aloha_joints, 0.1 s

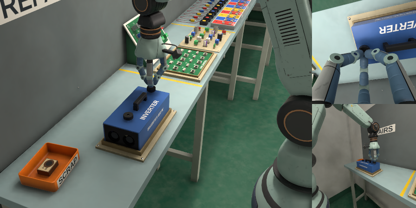R joints 16 7 107 4 55 -66, 406 -113 118, -1 0 -100, 66 75 -1, 3, tips 0 -9 146, 8 5 145, -8 5 145. Torso joints 148. Base. Camera 48 700 613, 33 -77 -54, -92 -39 0
[0.273, 0.129, 1.860, 0.061, 0.968, -1.152, 0.02, 0.000, -0.009, 0.146, 0.008, 0.005, 0.145, -0.008, 0.005, 0.145, 0.148, 0.000, 0.000, 0.000]

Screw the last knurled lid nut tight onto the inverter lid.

[0.272, 0.127, 1.862, 0.059, 0.966, -1.446, 0.02, 0.000, -0.010, 0.147, 0.008, 0.005, 0.147, -0.009, 0.005, 0.147, 0.148, 0.000, 0.000, 0.000]
